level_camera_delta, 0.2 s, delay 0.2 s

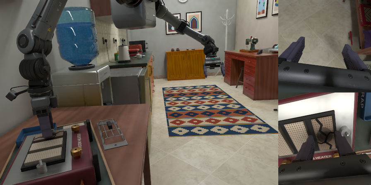R -331 268 614, 0 100 0, -32 0 95, 53. L 459 239 1223, -10 67 -73, -99 3 16, 94. Base. Camera 378, -2 25 97, 100 8 0

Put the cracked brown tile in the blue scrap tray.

R499516501500500500500 L500500500 B500500500
